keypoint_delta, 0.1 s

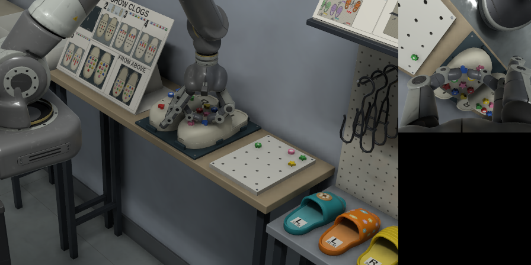R 45 875 1564, 1 100 0, -99 1 10, 10, tips 0 -18 157, 30 106 171, 0 15 160, -30 100 174. Camera 941, 2 50 86, 100 -4 0

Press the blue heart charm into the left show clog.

R500509499490500501510500499t500509496i500502499m500487494r500496501
